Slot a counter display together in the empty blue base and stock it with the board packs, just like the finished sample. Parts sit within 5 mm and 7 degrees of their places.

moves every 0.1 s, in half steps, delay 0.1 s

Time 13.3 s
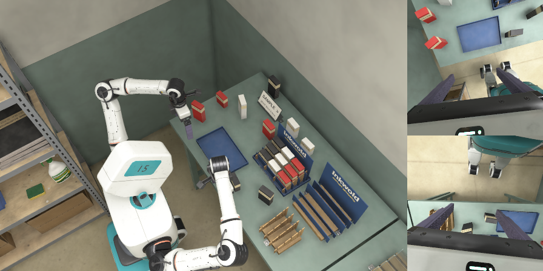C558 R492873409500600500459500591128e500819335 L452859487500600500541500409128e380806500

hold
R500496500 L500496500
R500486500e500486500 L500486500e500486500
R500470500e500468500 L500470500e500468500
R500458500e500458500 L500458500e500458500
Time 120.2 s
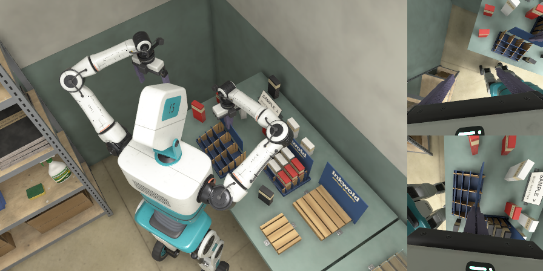C558 R502877496500600500588500548002e547803437 L424828519500600500585500448128e356775490

hold
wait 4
R498516500
R498534502
R498552502500498500500
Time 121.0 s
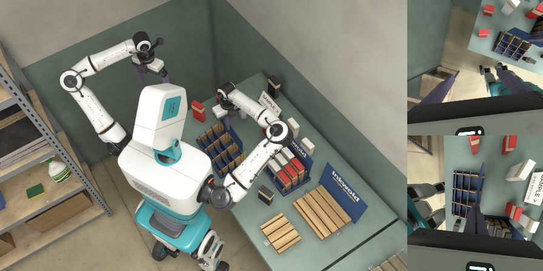C558 R502881496500600500588500548002e548805438 L424828519500600500585500448128e356775490

R496560502
R498560502
R498556500
R500544500
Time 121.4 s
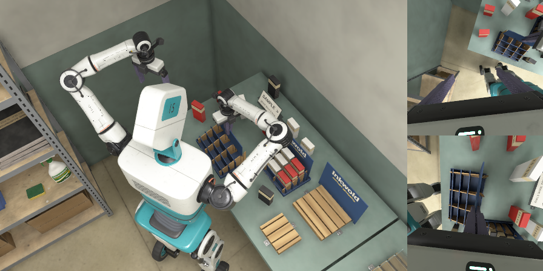C558 R501894496500600500588500548002e548811440 L424828519500600500585500448128e356775490

R500532500
R500526500
R500526500
R500528500
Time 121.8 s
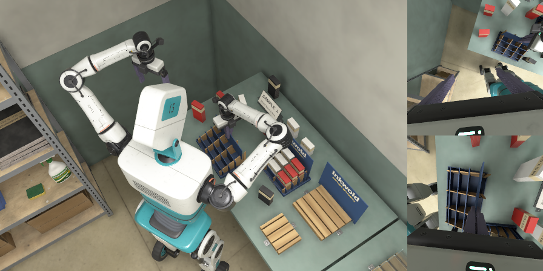C558 R501900496500600500587500548002e548814441 L424828519500600500585500448128e356775490

R500530500
R500532500
R500532500
R500528500
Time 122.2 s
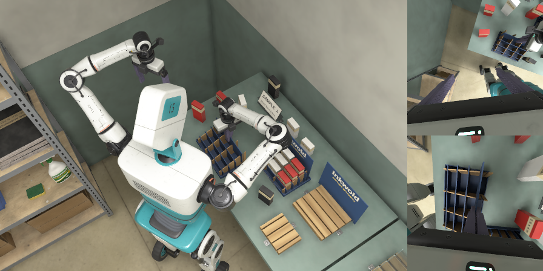C558 R501907496500600500588500548002e548818443 L424828519500600500585500448128e356775490

R500522500
R500520500e496502504
R500520500
R500518500
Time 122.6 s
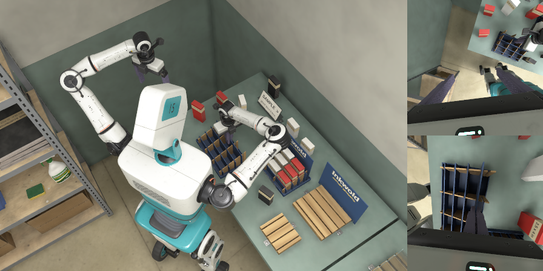C558 R501912496500600500588500548002e548819444 L424828519500600500585500448128e356775490

R500516500
R500510500
hold
hold
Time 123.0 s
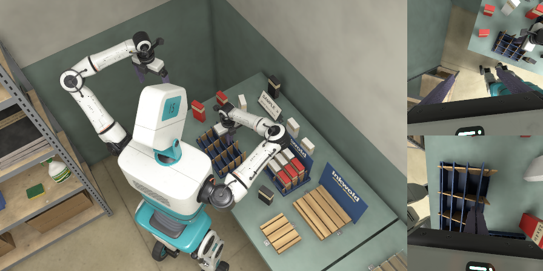C558 R501914496500600500588500548002e548820444 L424828519500600500585500448128e356775490

hold
hold
hold
R500500500500500500512
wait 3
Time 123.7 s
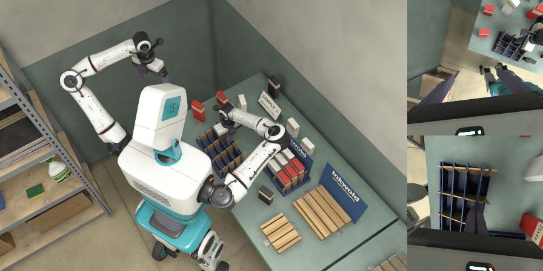C558 R501914496500600500588500548002e548820444 L424828519500600500585500448128e356775490

hold
hold
hold
hold
R500484500
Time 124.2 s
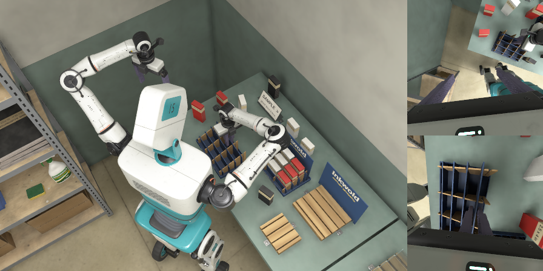C558 R501914496500600500588500548014e548820444 L424828519500600500585500448128e356775490

R500466500
R500444500
R502430500
R512434493
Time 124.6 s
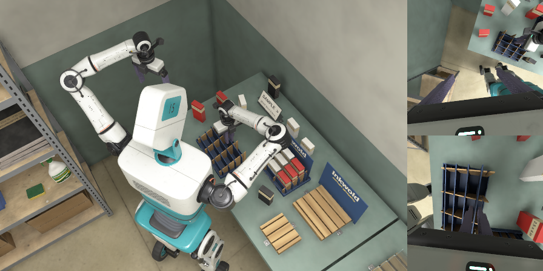C558 R501905496500600500588500548014e548815442 L424828519500600500585500448128e356775490

R523446485
R547456468
R568458455
R582462446498498500500
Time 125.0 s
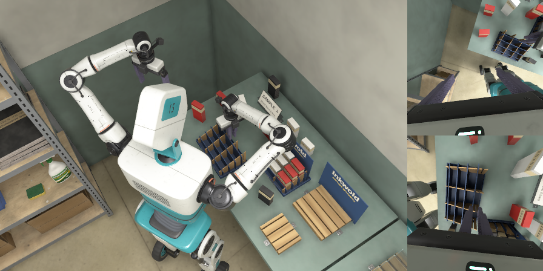C558 R509894491500600501588500548014e555810431 L423828520500600500585500448128e356775490

R585468444498498500504e542488416
R585472446
R585472444498500500500
R585474444
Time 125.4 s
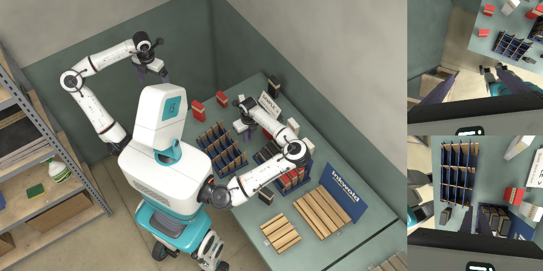C558 R527887480500600501587500549018e564809412 L424828519500600500585500448128e356775490

R585476444498498500500
R585476444
R585476444498500500500e510510423
R587478444498500500500e507512428
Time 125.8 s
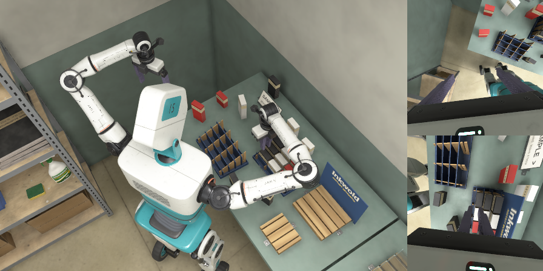C558 R546881468499600500587501550018e568812393 L424828519500600500585500448128e356775490

R587480442e503514434
R587480444
R587480444498500500500
R587480444
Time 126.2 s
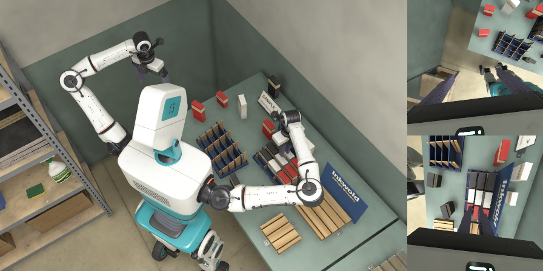C558 R565877455498600500586502550018e569816379 L424828519500600500585500448128e356775490

R587482444498498498500
R587482444
R587482442
R587484442498500500500
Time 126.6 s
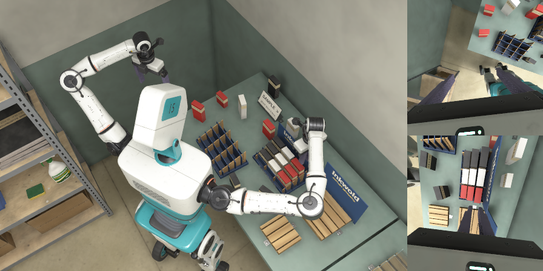C558 R584872443498600499586502551018e568820371 L424828519500600500585500448128e356775490

R587486444e495500484
R587488444
R587488444
R587492444498498498500
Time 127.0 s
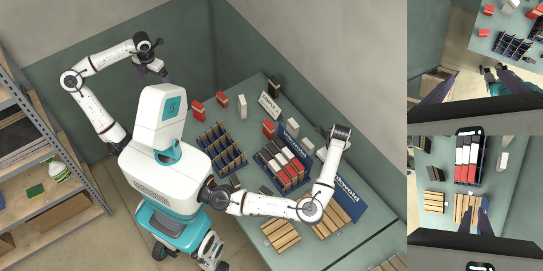C558 R603869430497600499586503551018e568821369 L424828519500600500585500448128e356775490

R584496448
R564504461
R539510476
R520506491
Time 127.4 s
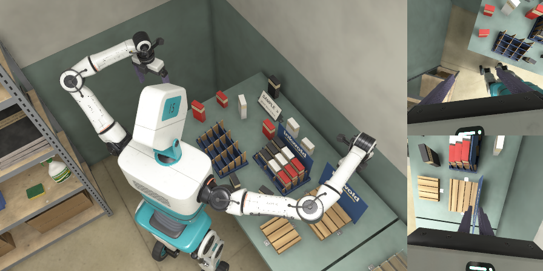C558 R619869420497600499585504552018e568820371 L424828519500600500585500448128e356775490

hold
R500500502500500500500
hold
hold
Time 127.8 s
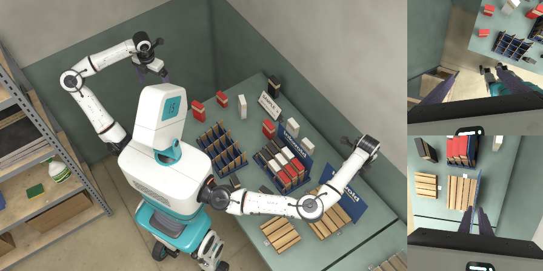C558 R620870420497600498585503552018e568820372 L424828519500600500585500448128e356775490

R500514500
R500530500
R500554498
R498572498
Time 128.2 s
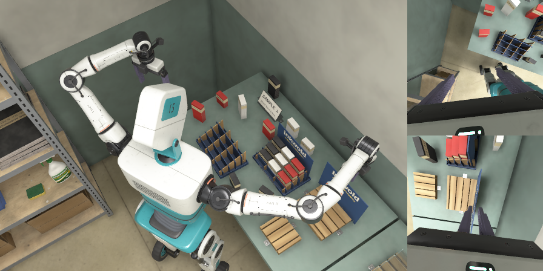C558 R620874420497600498585503552018e568822370 L424828519500600500585500448128e356775490

R498580498
R498576498
R498564498e495508488
R498550498
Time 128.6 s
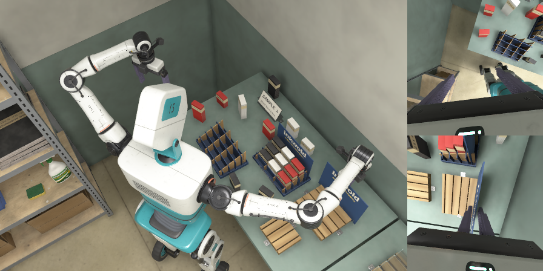C558 R620891419497600498585504552018e568826368 L424828519500600500585500448128e356775490

R500534502
R500526500
R500512500
hold
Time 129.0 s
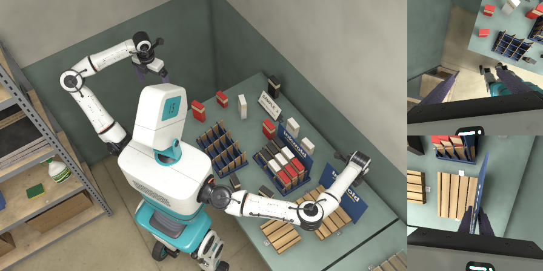C558 R619898419497600498585503552018e568827368 L424828519500600500585500448128e356775490

R500500500
R500500500500502498482
hold
R500500500500500500500
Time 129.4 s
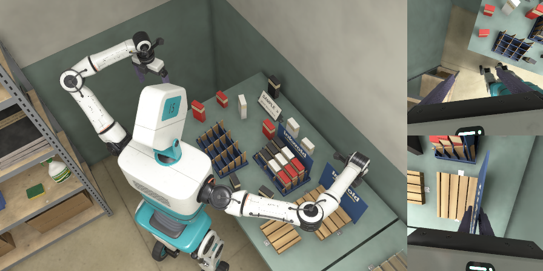C558 R619899419498600498586503551018e568827367 L424828519500600500585500448128e356775490

hold
hold
hold
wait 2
R502484500
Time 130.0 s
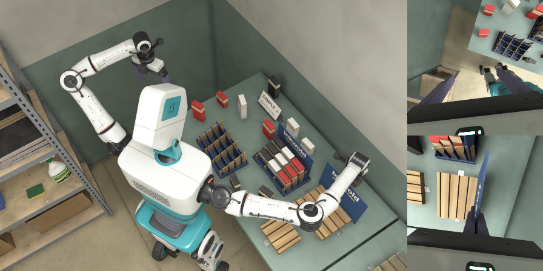C558 R619899419498600498586503552003e568827367 L424828519500600500585500448128e356775490

R502462500
R502434502
R500414506
R495402512
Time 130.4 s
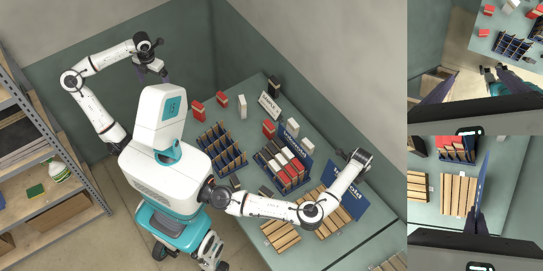C558 R620886420498600499586503551003e568825368 L424828519500600500585500448128e356775490

R489396519
R483398527
R476402537
R466410550e498454538
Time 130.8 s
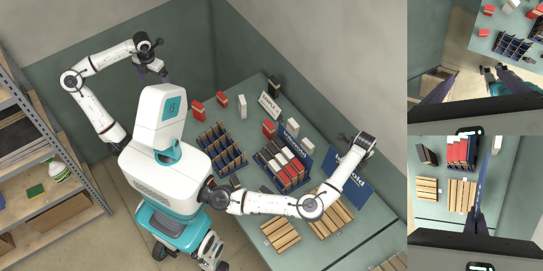C558 R616864425498600498586503551003e568818374 L424828519500600500585500448128e356775490

R459420558
R449432567
R443446573500502500500
R436460575
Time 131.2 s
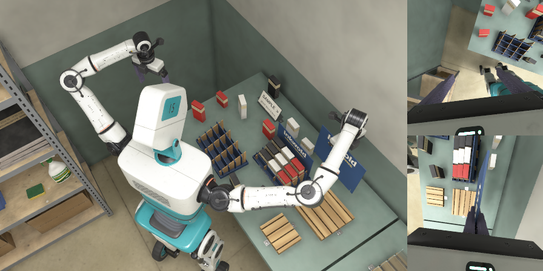C558 R605848439498600498586503551003e567809383 L424828519500600500585500448128e356775490

R430470575e488464533
R426480576502500500500e487464531
R421488574e490474533
R419498572
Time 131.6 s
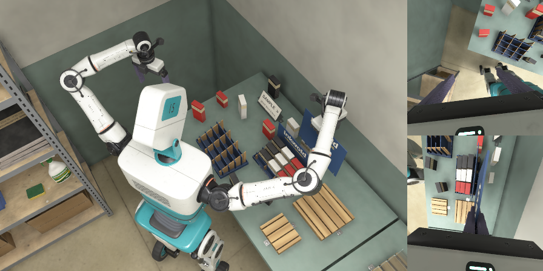C558 R589844456499600498586502551003e565802391 L424828519500600500585500448128e356775490

R417504570
R415510566502502500500
R413516564
R413520562
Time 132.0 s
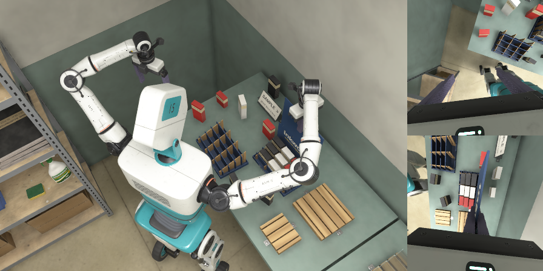C558 R570846470499600499587501550003e563800399 L424828519500600500585500448128e356775490

R413522558e486486543
R411524554e484484543
R408524552
R408528550502502500500
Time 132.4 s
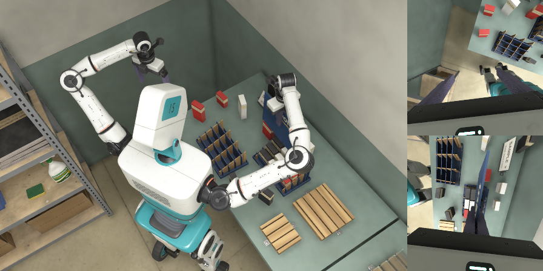C558 R551851482499600499587501550003e560797410 L424828519500600500585500448128e356775490

R408530546
R406530543
R404530541e471492553
R404532537500500500500e467494554
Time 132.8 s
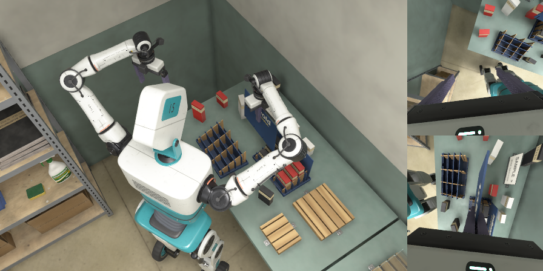C558 R530858492500600499587501549003e554796421 L424828519500600500585500448128e356775490

R403532533e469504556
R403534529502500500500
R409534524
R435532515
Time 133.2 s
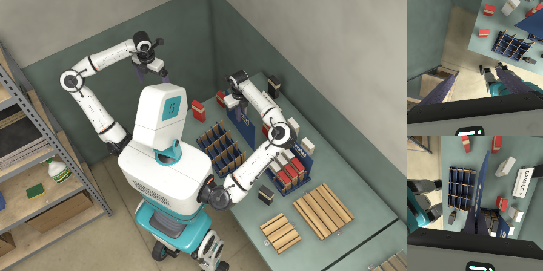C558 R509866498501600499587500549003e547797433 L424828519500600500585500448128e356775490

R462528506
R486516501
R498506500
hold
